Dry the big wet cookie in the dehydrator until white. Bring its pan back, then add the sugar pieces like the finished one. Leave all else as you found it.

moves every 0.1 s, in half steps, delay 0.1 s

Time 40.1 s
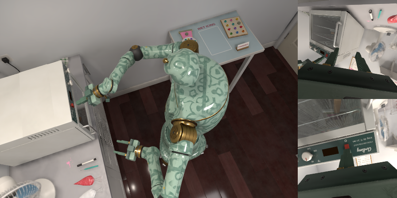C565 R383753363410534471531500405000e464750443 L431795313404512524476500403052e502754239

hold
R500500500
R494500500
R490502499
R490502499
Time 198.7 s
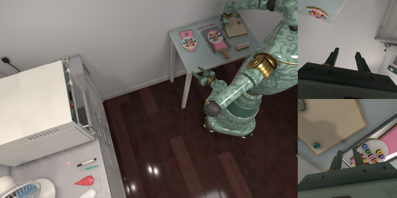C565 R635846574500600499490499401032e703775554 L560813450438519576423500437052e568762354

R545508588502484500500
R538510575
R527512556
R515508531
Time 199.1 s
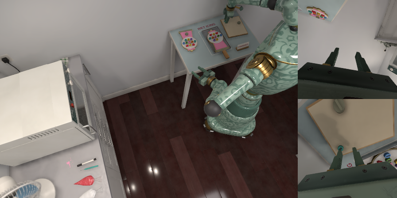C565 R645848592500600499502499400032e703773555 L560813450438519576423500436052e568762354

hold
hold
hold
R500508498
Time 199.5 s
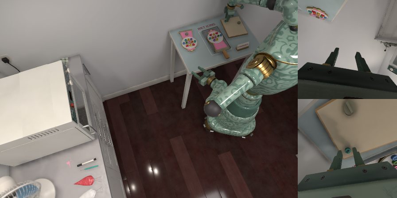C565 R647849596500600500502500400032e702773555 L560813450438519576423500436052e568762354

R498518500500502500500
R498520500
R500516500
hold
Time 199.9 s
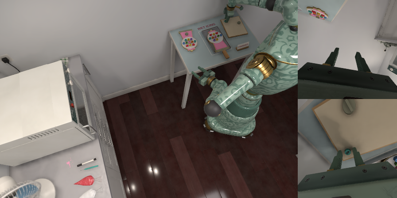C565 R646852596500600500501500400032e701774554 L560813450438519576423500436052e568762354

hold
R500500500
R500500500502500500485
hold
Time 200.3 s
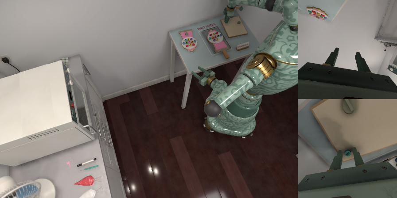C565 R646853596500600500501500400032e700775554 L560813450438519576423500436052e568762354

hold
R500500498500500500497
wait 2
R499486494498500500496
R494464481498500500508
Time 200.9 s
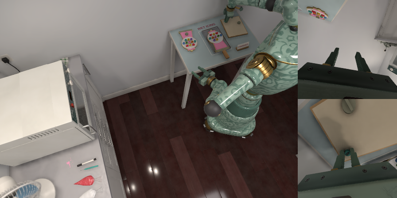C565 R646853596500600501501501400018e701775554 L560813450438519576423500436052e568762354

R485458459500506500500e529482512
R476472430500516500500
R467488409500524500500
R464496403498528500500
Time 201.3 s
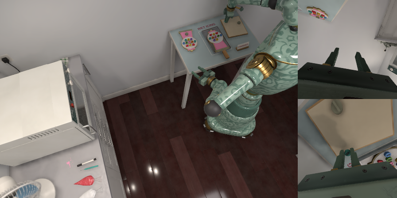C565 R642846585500600501493501400018e706773555 L560813450438519576423500436052e568762354

R462500401498532500500
R462502401498532500500
R462504401498528500500
R462510403498522500500
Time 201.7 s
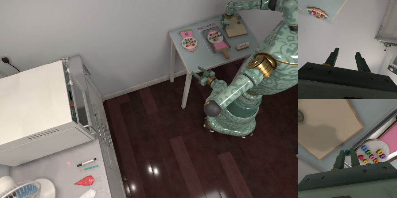C565 R635846567500600501474501403018e705775554 L560813450438519576423500436052e568762354

R465514413500514500500
R474514432
R484508456500502500500
R494504479
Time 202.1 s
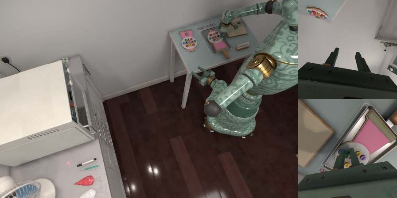C565 R628849549500600501464501407018e699779551 L560813450438519576423500436052e568762354

hold
hold
hold
R498502500
R496506502500498500500
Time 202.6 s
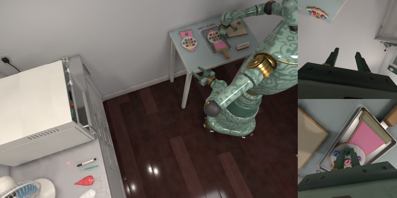C565 R627849547500600500463500407018e698779551 L560813450438519576423500436052e568762354

R498512500
R500518500
R500514500
R500508500500500502514
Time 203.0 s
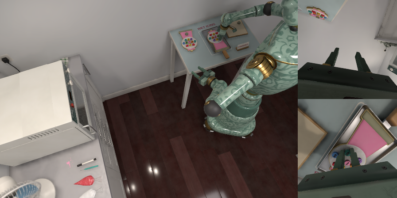C565 R626852547500600500464500407019e697781550 L560813450438519576423500436052e568762354

hold
hold
hold
R500496500
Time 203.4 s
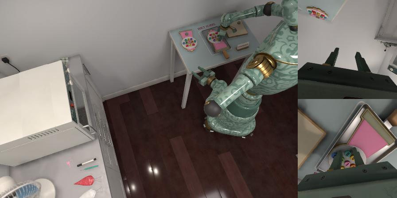C565 R626853547499600500464500407032e697781549 L560813450438519576423500436052e568762354

R500484500
R504470504
R521468518500498500500
R539472533500494500500
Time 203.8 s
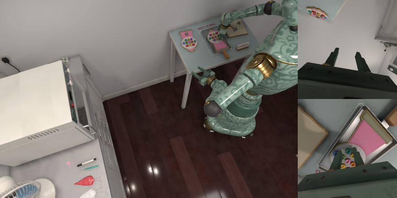C565 R627849548499600500464500407032e698780551 L560813450438519576423500436052e568762354

R553484544500482498500
R556492551500470498508
R558498553498464500500
R558498553498464500500
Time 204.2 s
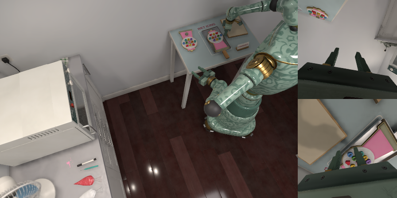C565 R639846559500600500482500402040e710775555 L560813450438519576423500437052e568762354

R560500551500464500500
R560500553500464500500
R560500553500464500500
R560500553500464500500
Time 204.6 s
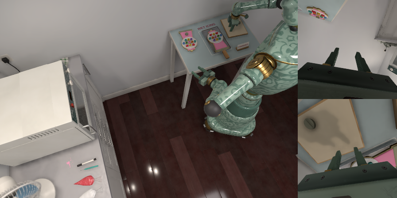C565 R650846568500600500505500400040e718773556 L560813450438519576423500437052e568762354

R560500553500464500500
R560502553500464500500
R561506557502470500500
R561510557502480500500
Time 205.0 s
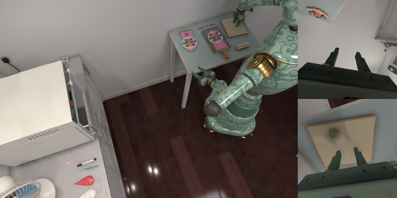C565 R663846580500600499531499405040e726769556 L560813450438519576423500437052e568762354

R556512551500490500500
R545510540
R526506522
hold
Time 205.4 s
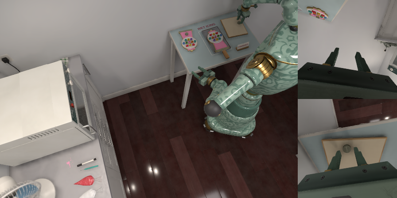C565 R674849589500600499537499407040e731768555 L560813450438519576423500437052e568762354

hold
hold
R496500498502498500500
R494502496
R496508496
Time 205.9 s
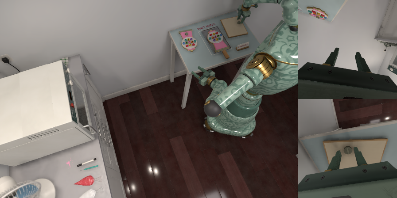C565 R674849590500600500537500407040e732768555 L560813450438519576423500436052e568762354

R498516498
R500518500
R500516500
hold
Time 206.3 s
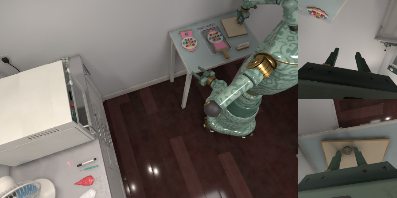C565 R673852589500600500538500407040e731769555 L560813450438519576423500436052e568762354

hold
hold
R502500500500500500485
hold
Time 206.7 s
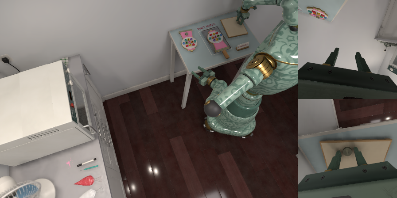C565 R673853589500600500538500407040e730770555 L560813450438519576423500436052e568762354

R500500500
R500500500500500500497
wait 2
R495486494
R487464483
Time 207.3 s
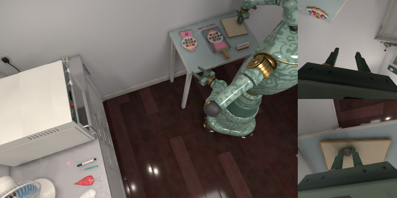C565 R673853589500600500538500407027e730769555 L560813450438519576423500436052e568762354

R471458463
R451472440500502498500
R438488423500504498500
R433496418500504500500
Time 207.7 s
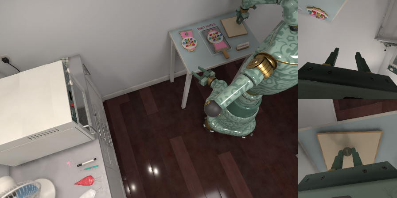C565 R667846582500600501537500407027e730768555 L560813450438519576423500436052e568762354

R433500418500504500500
R433502418500504500500
R433500418500504500500
R433500418498504500500
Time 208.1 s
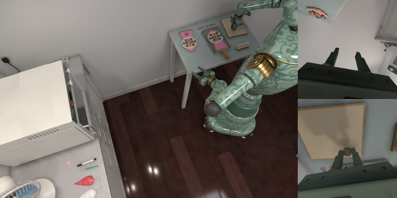C565 R653846565500600501534501406027e722772555 L560813450438519576423500436052e568762354

R433500418498504500500
R435500418500504500500
R435504418500504500500
R434510420
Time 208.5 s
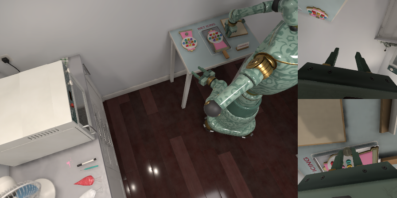C565 R638846548500600500531500405027e709778553 L560813450438519576423500436052e568762354

R440514427500502502500
R453514442
R471512463
R487506483500500500500
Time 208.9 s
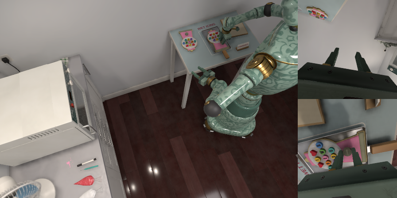C565 R626849533500600501530501404027e696782548 L560813450438519576423500436052e568762354

hold
hold
hold
hold
R500500502
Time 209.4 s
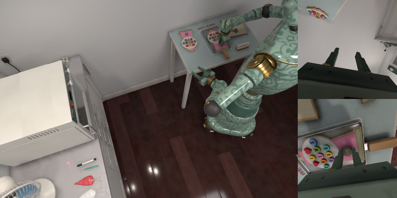C565 R624850531500600501529501404027e694783547 L560813450438519576423500436052e568762354

R502502502
R502510502
R502516500
R500514500
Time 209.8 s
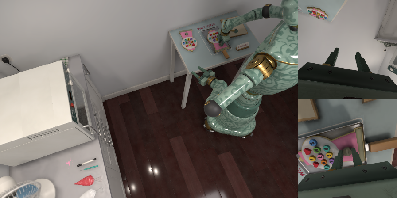C565 R624851531500600501530501404027e694783547 L560813450438519576423500436052e568762354

R500508500500500500513
hold
hold
hold
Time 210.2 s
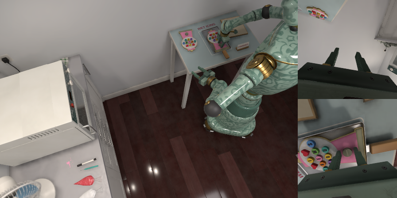C565 R624853531500600501530501404040e694784546 L560813450438519576423500436052e568762354

R500496500
R500484500
R500468500
R502450498
R503438492
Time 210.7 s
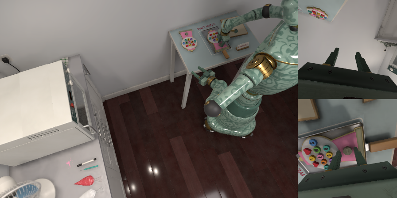C565 R624850531500600501530501404040e694783547 L560813450438519576423500436052e568762354

R501424482
R504416472500498500520
R505412462
R507418458498500498500
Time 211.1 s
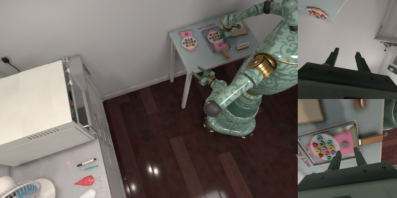C565 R625834528499600501530501405045e693776552 L560813450438519576423500436052e568762354

R505432464
R504450474
R503472484
hold
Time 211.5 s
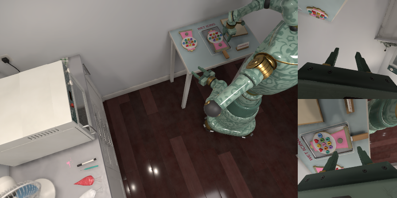C565 R626820521500600500530500405060e690768555 L560813450438519576423500436052e568762354

hold
hold
hold
hold
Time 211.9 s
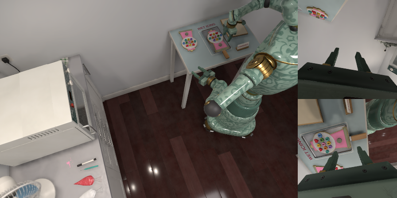C565 R626819520500600500530500405060e689767555 L560813450438519576423500436052e568762354

hold
hold
hold
hold
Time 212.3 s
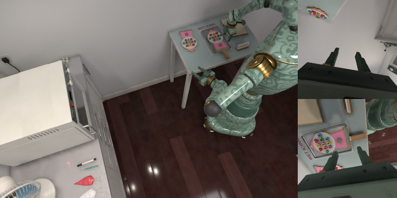C565 R626819520500600500530500405060e689767555 L560813450438519576423500436052e568762354

done
